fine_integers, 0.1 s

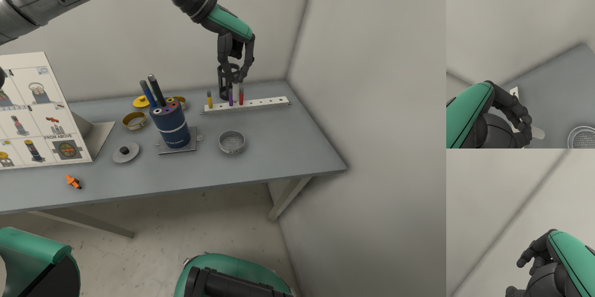R 481 -95 686, 58 0 -82, 82 -1 58, 17, tips 15 24 124, 15 70 126, 6 43 74, -10 40 66, -22 39 60. L 552 79 203, 1 0 -100, -53 85 -1, 5, tips 15 -36 124, 24 -55 125, 5 -58 125, -10 -42 56, -22 -42 51. Base. Head 13 38. Camera 189 20 384, 60 18 -78, 22 -97 -5
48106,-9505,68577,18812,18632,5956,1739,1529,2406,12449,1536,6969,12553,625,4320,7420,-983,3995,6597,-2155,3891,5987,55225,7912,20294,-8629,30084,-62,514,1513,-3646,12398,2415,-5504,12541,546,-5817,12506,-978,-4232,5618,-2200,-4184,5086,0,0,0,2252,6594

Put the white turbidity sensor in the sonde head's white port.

48106,-9518,68575,18816,18625,5953,1762,1518,2418,12448,1534,6988,12550,617,4333,7444,-987,3990,6588,-2133,3886,5991,52112,12163,22183,-6253,30763,-4,0,1697,-5232,11819,2207,-4713,12223,535,-4943,12113,-986,-4249,5604,-2168,-4186,5074,2,-9,-1,2247,6593
